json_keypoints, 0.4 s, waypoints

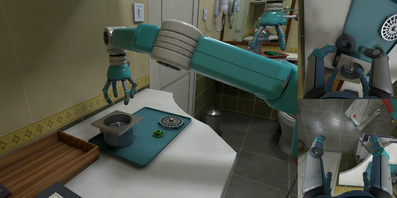R 419 21 288, 0 0 -100, 0 100 0, 126, tips 0 -73 123, 72 0 123, 0 72 123, -72 0 123. L 474 616 131, 0 0 -100, 21 -98 0, 73, tips 0 43 123, 43 0 123, 0 -43 123, -43 0 123. Base. Camera -227 746 400, 88 -30 -36, -33 -94 -2
{"right": {"points": [418.7, 21.0, 408.1, 418.4, -52.1, 288.1, 418.6, 94.0, 288.1], "thumb": [0.0, -72.6, 123.2], "index": [72.4, 0.0, 123.3], "middle": [0.0, 72.4, 123.3], "ring": [-72.4, 0.0, 123.3]}, "left": {"points": [473.6, 615.7, 251.4, 484.0, 571.0, 131.3, 464.2, 661.4, 131.5], "thumb": [0.0, 43.2, 123.3], "index": [42.7, 0.0, 123.2], "middle": [0.0, -42.7, 123.1], "ring": [-42.7, 0.0, 123.5]}, "base": [0.0, 0.0, 0.000]}

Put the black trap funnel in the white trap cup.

{"right": {"points": [418.4, 20.2, 407.4, 418.2, -52.9, 287.4, 418.4, 93.2, 287.4]}, "left": {"points": [494.4, 614.5, 227.4, 513.2, 571.6, 107.2, 476.8, 658.8, 107.6], "thumb": [0.0, 43.8, 123.2], "index": [44.3, 0.0, 123.0], "middle": [0.0, -44.1, 122.7], "ring": [-44.3, 0.0, 123.2]}, "base": [-0.7, 0.0, 0.001]}
